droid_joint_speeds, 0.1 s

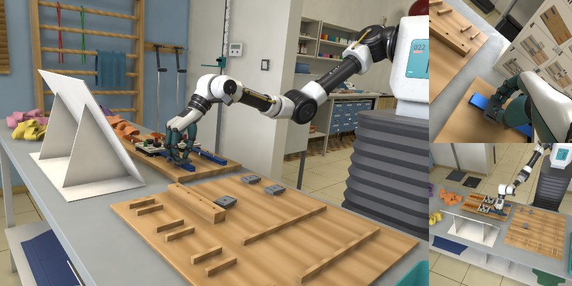R joints 42 19 65 20 -69 -7, 640 -389 57, 1 0 -100, 100 -2 1, 13, tips 16 34 124, 24 63 126, 7 62 125, -10 40 66, -21 39 60. Torso joints 332. Base. Camera 1134 333 315, -63 -74 -24, -77 64 7

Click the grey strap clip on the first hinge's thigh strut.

[-0.12, -0.01, 0.50, -0.05, -0.34, 0.17, 0.47, -0.001, -0.114, -0.015, 0.002, 0.102, -0.009, -0.002, 0.106, -0.005, 0.000, 0.000, 0.000, 0.000, 0.000, 0.000, 0.001, 0.000, 0.000, 0.00]
